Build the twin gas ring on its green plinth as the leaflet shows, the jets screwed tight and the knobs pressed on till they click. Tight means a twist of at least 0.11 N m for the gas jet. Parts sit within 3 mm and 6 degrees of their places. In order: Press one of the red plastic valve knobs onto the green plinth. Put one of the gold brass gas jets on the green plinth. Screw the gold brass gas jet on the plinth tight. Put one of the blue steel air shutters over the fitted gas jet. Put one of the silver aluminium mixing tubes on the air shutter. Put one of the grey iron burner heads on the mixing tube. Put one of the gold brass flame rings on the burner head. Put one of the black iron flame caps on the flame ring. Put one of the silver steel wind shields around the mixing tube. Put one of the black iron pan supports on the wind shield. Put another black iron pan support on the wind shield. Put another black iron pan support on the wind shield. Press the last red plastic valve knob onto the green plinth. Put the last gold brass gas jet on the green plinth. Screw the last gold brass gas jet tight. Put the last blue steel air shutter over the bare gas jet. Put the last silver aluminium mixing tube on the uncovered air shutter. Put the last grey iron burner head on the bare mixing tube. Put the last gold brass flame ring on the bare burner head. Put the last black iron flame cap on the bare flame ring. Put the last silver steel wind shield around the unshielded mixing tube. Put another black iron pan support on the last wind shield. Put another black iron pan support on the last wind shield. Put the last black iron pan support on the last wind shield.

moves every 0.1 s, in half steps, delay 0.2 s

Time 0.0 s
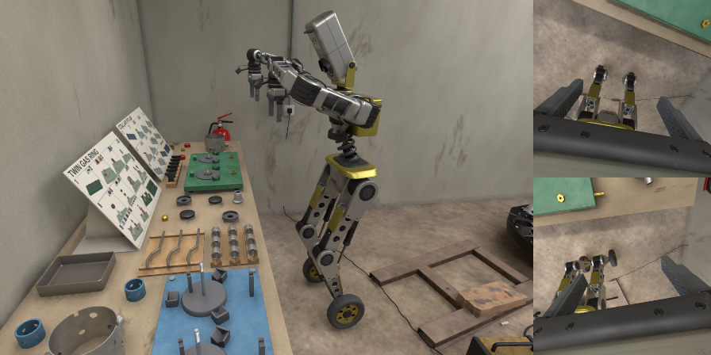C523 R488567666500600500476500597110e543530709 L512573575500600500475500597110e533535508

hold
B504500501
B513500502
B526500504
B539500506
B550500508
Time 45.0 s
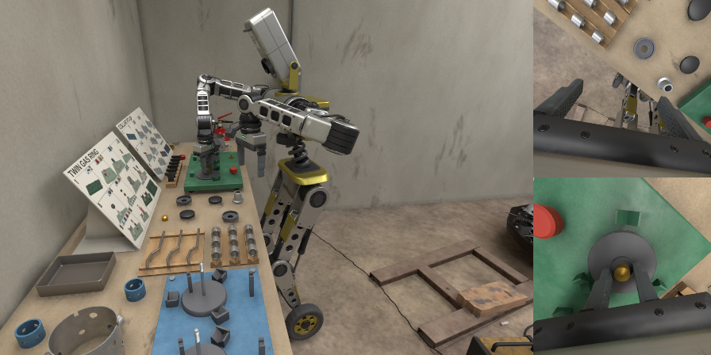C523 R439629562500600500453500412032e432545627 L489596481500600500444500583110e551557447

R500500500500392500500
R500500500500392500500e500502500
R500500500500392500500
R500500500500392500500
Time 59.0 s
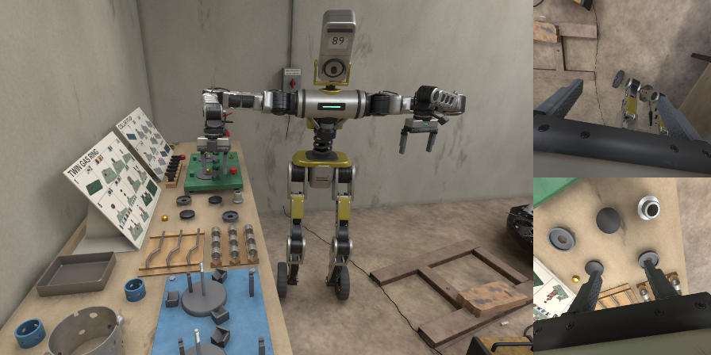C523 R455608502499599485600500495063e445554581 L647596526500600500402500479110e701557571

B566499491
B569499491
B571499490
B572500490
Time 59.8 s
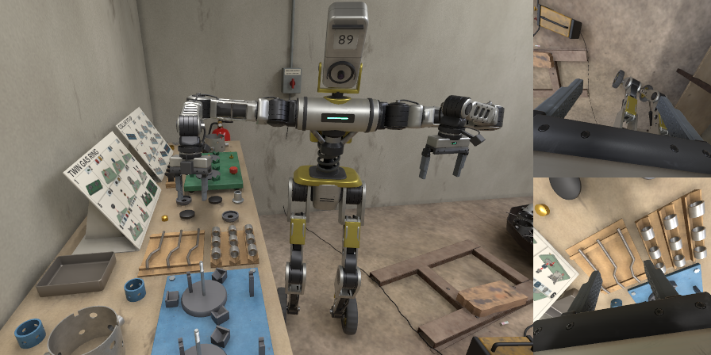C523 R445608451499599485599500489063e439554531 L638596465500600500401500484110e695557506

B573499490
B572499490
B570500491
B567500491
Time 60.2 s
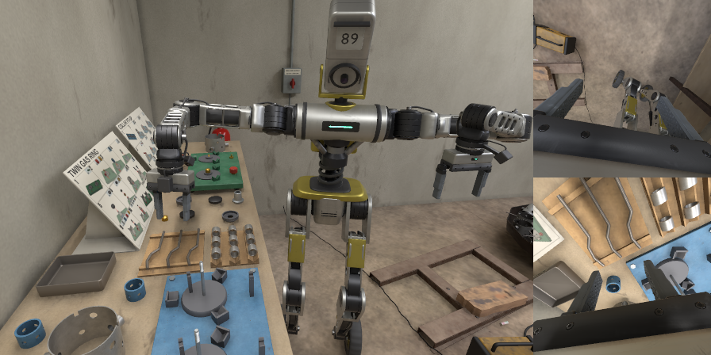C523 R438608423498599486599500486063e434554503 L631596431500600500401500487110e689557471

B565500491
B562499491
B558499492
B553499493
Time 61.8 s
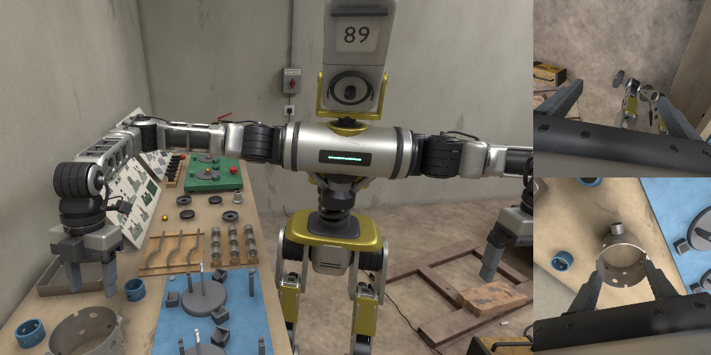C523 R419609360497599486598500480063e421554440 L613596355500600500400500494110e673557391

hold
R484504502500498500500
R465510502500496500500
R444518504497490500500
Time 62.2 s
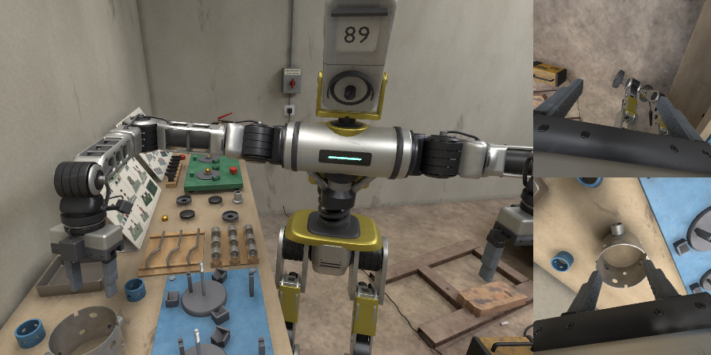C523 R420608360497599486598500480063e421554440 L613596355500600500400500494110e673557391

R427524505497482500500
R411530507496478502500
R404534505496476502500
R404536505494474500500
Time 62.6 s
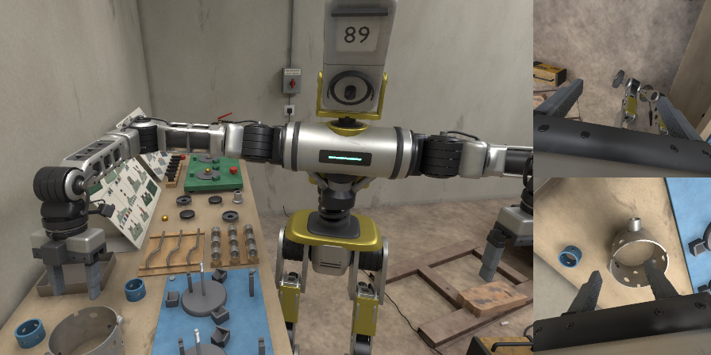C523 R408612361498599484599499487063e421555441 L613596355500600500400500494110e673557391

R410536505494474500500
R424536505496480502500
R441534504496484502500
R462530502497490500500
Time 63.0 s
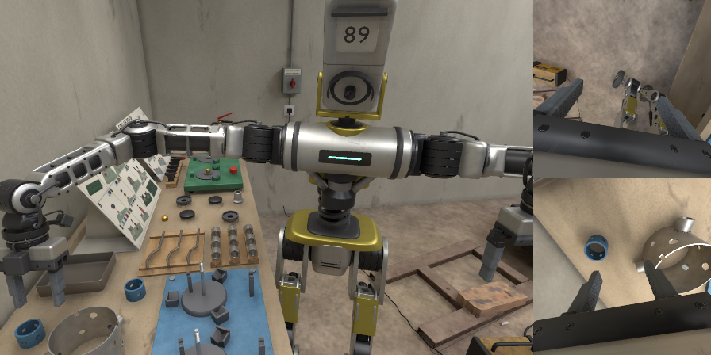C523 R390619362501598481600499503063e421557436 L613596355500600500400500494110e673557391

R477524501499494501500
R490514499
hold
hold
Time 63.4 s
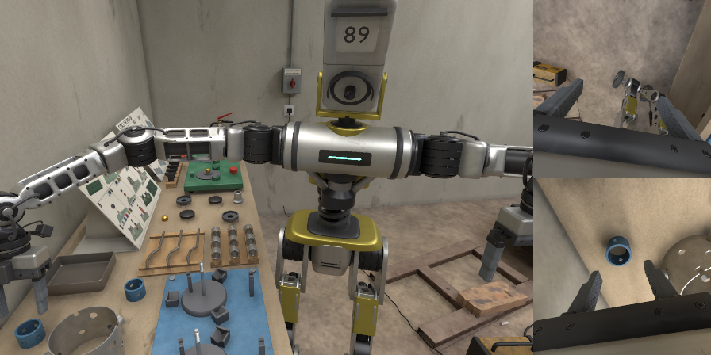C523 R379626363503598479599499514063e422559429 L613596355500600500400500494110e673557391

R501502499503496500500
R501504499506490500500
R501504499507482501500
R501506499509476503500
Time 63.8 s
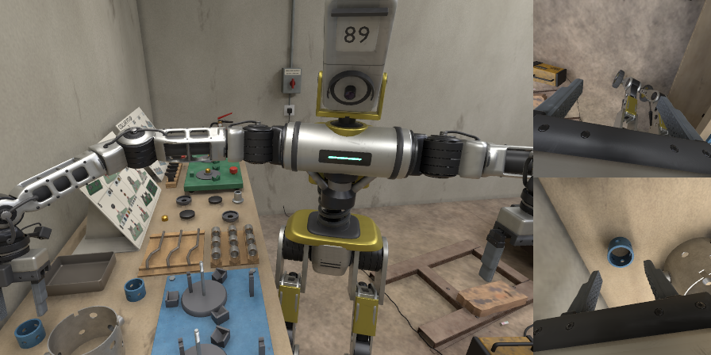C523 R379627363504598480599500517063e422559428 L613596355500600500400500494110e673557391

R501508499510472504500
R500510500513468504500
R500510503513468504500
R499510501511468505500e509498473
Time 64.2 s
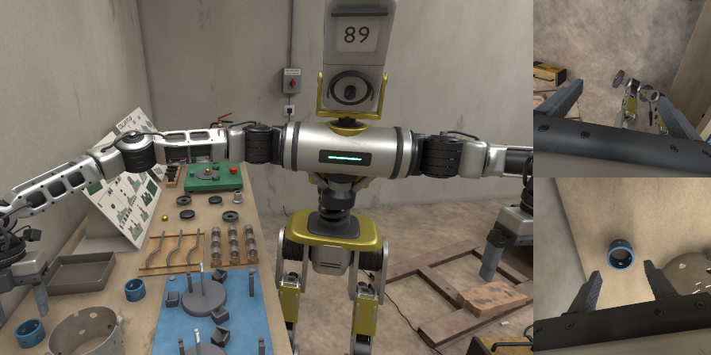C523 R379628363504599488594500534063e423560423 L613596355500600500400500494110e673557391

R497508503510470507500
R499510501510474507500
R500520503507480504500
R499530501503488503500
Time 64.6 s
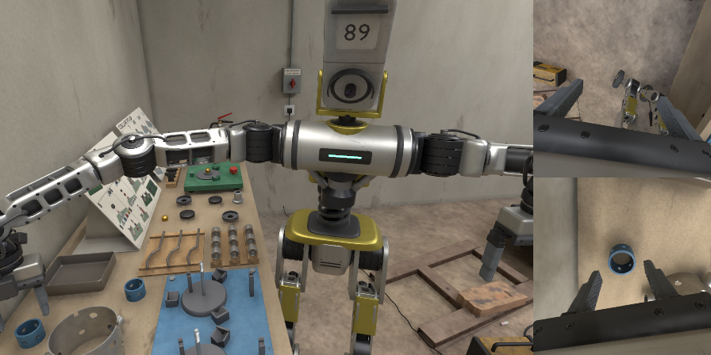C523 R379630363502600497583500555063e425560417 L613596355500600500400500494110e673557391

R499538501501494501500
R500538500
R501530499
R500520500
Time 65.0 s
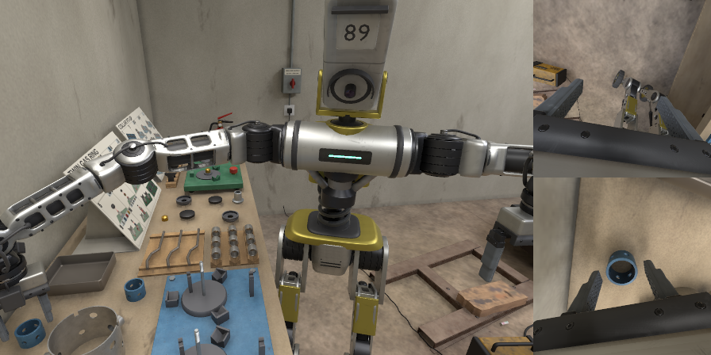C523 R378637364501600500579499562063e426563414 L613596355500600500400500494110e673557391

R499510501
hold
hold
R500500500500500500460
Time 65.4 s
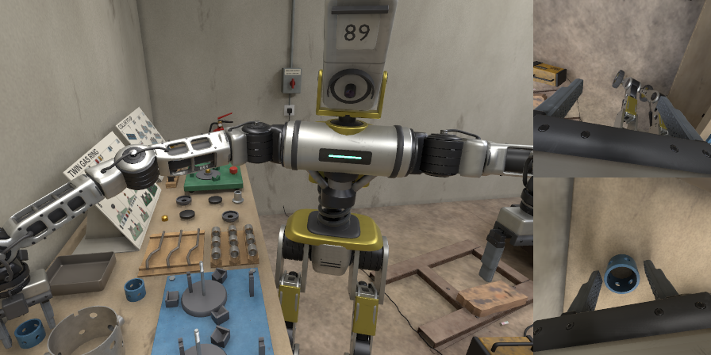C523 R378641364501600500579500562063e427566413 L613596355500600500400500494110e673557391

R500500500500500500460
R500500500500500500460
R501500499500500500490
R500500500500500500490
R500500500500500500490
hold
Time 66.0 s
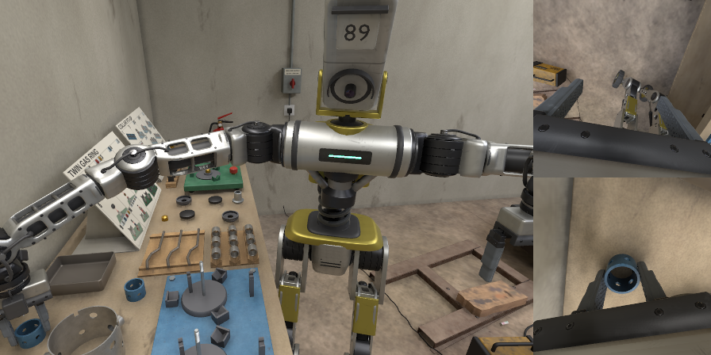C523 R378641363501600500579500562045e427566413 L613596355500600500400500494110e673557391

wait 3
R500484500
R500464500
R501438499500498500500
R507418498500494500500
R521404495500488500500
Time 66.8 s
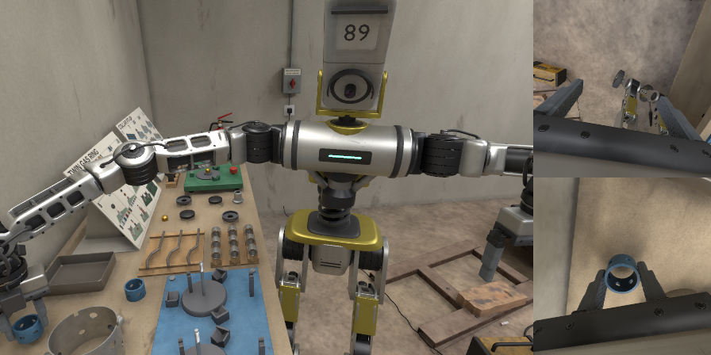C523 R378636363500600500579500562045e426564414 L613596355500600500400500494110e673557391

R538400492500482500500
R559408487500476500500
R577424482501474499500e498464531
R593446478501472499500
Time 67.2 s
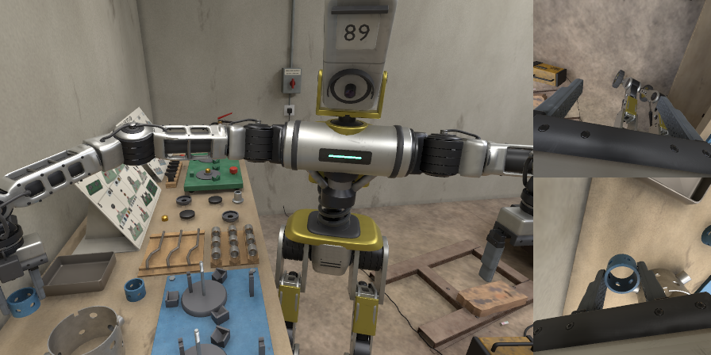C523 R384616362500600500572500570045e424554421 L613596355500600500400500494110e673557391

R603464476501470499500
R608480476501472499500
R611492476500472497500
R612498474499470499500
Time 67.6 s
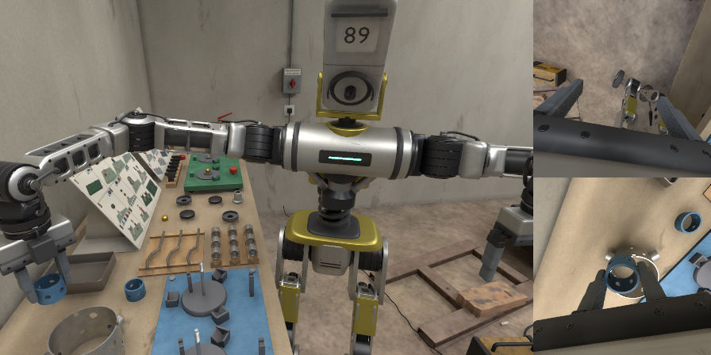C523 R404605357500600500555500583045e423549427 L613596355500600500400500494110e673558391

R612500474500470500500e508484477
R611500473501472499500
R611500473500472497500
R611502476500472497500
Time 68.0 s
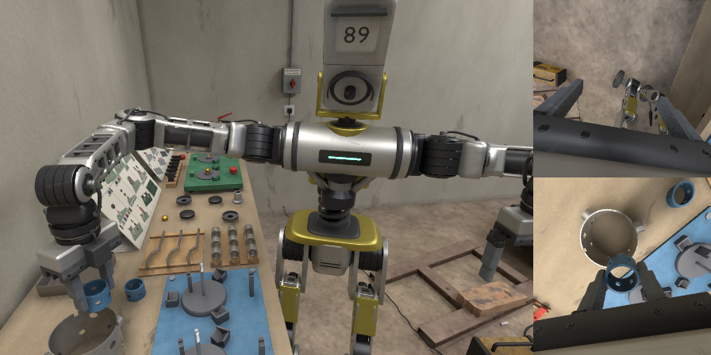C523 R428604352499600500536500593045e424547425 L613596355500600500400500494110e673557391

R611502476500472500500
R612500474500472500500e527480446
R611500473499470499500e532478443
R610500474500470497500
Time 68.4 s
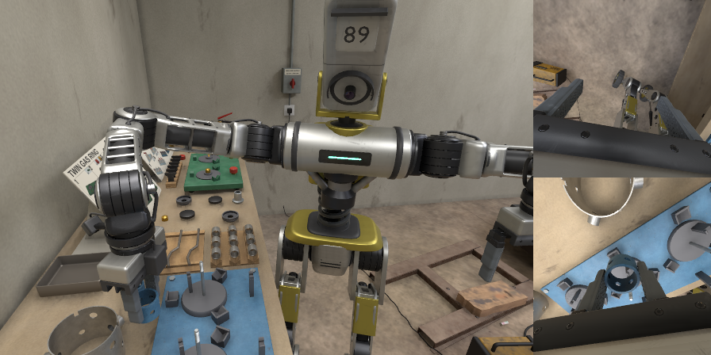C523 R452605346500600500516500599045e428544415 L613596355500600500400500494110e673557391

R611500476501472499500
R611500476500472500500
R610500474499472499500
R610504474499472499500e561492436
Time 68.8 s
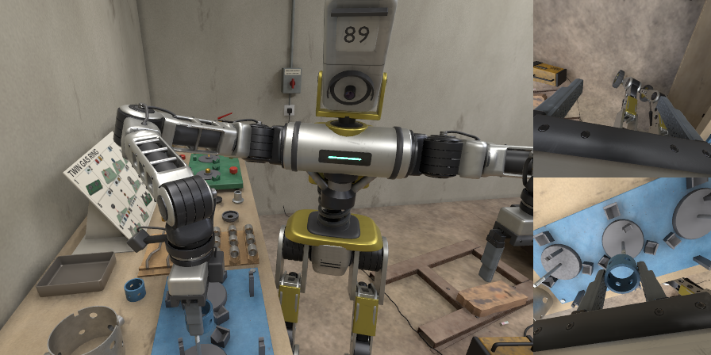C523 R476605341500600501494499600045e436540402 L613596355500600500400500494110e673557391

R610508474500472500500e568492437
R607512474500474500500e571500440
R600518476499476499500e571506446
R583528482499482499500e560512457
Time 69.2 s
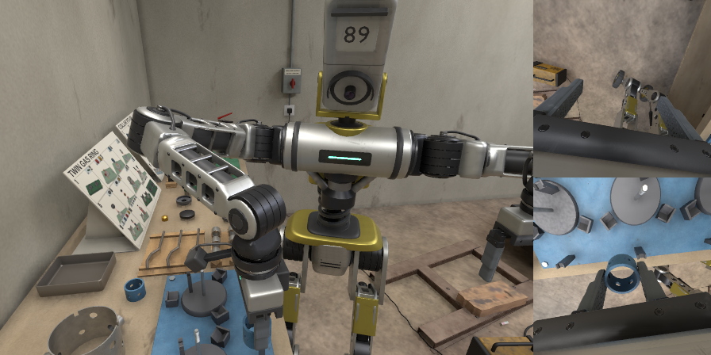C523 R500606335500600501473499596045e449539388 L613596355500600500400500494110e673557391

R562534487500488500500e547518468
R538534492
R517530497499498499500
R504518498
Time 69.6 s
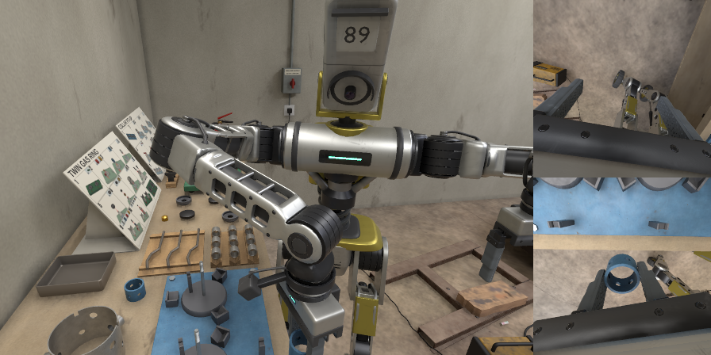C523 R515612332500600501462499593045e462541378 L613596355500600500400500494110e673557391

hold
hold
hold
B497500504
B488500516
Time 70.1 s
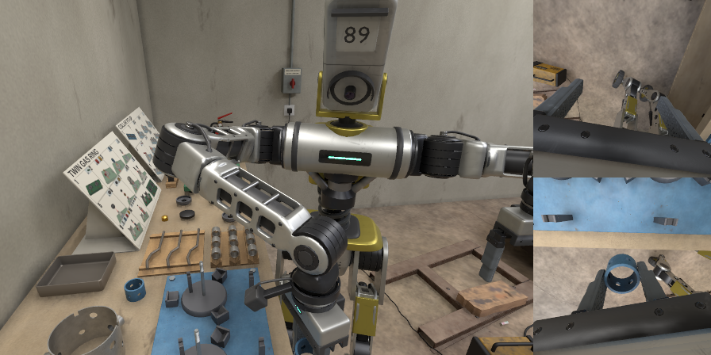C523 R517616331501600500462500592045e464544377 L613596355500600500400500494110e673557391

B476499533
R504496504 L503498506 B465498549
L503498506 B458498560
R501498501 B454498566
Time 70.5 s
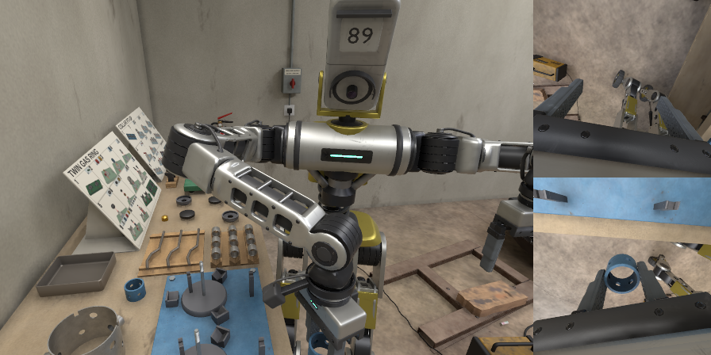C523 R526616335501600501456500590045e468544377 L620596366500600500401500487110e677557402

L501500501 B454497566
B457497561
B465498550
B475499536
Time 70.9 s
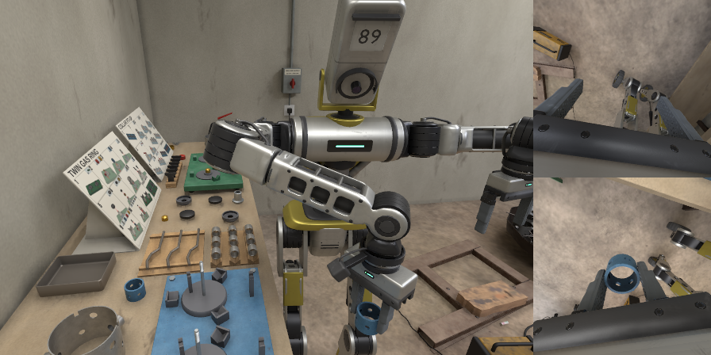C523 R550616352500600500439500579045e484544381 L636596400500600500405500468110e684558445

L498502496 B487500519
B495500505
R497502497 L497500494 B495500499
B488500499
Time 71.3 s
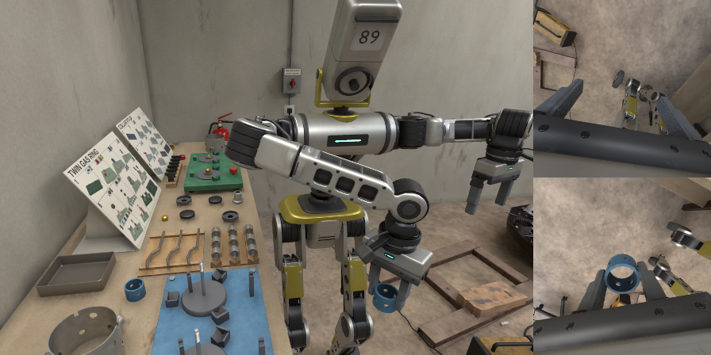C523 R559615362500600500432500573045e493544385 L641596418500600499409499460110e685558472

B480500500
B473500500
L501500501 B467500500
R500498500 B462500500
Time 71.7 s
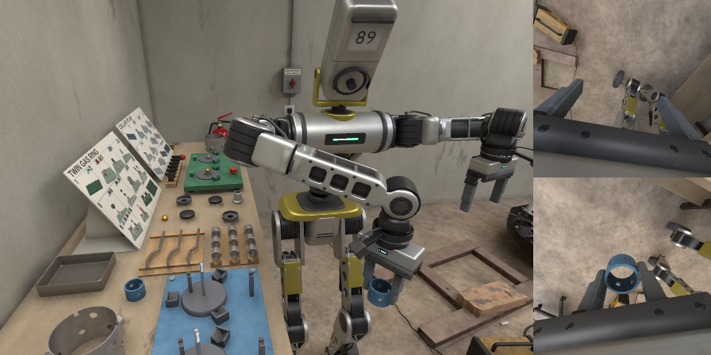C523 R558616367501600501432500574045e492544390 L639596423500600500408500460110e684557476

B456500500
B451500500
B446500500
B442500500
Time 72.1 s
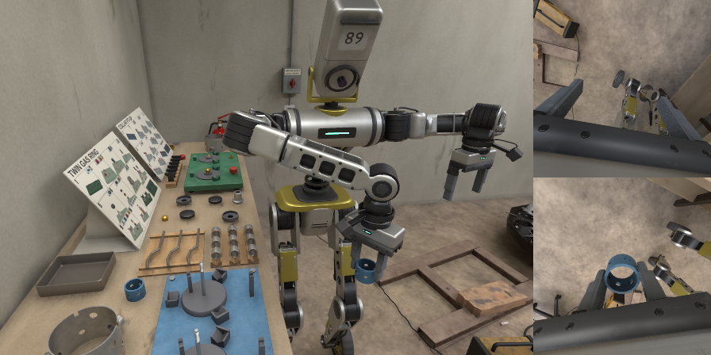C523 R555616384501600501432500574045e490544406 L637596439500600500408500460110e682557491

B438500500
B435500500
B432500500
B430500500
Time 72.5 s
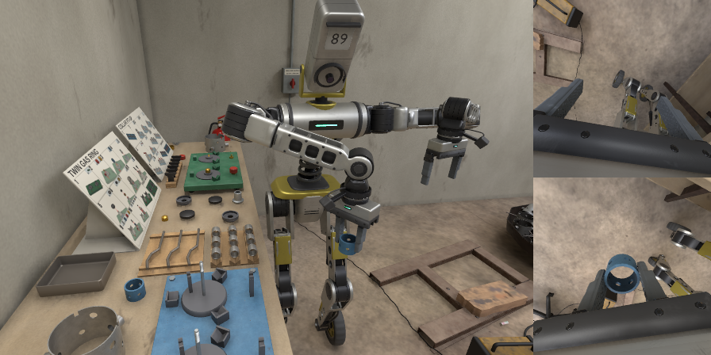C523 R552616410501600501432500574045e486544430 L634596465500600500408500460110e679557516

B428500500
B427500500
B426500500
B426500500
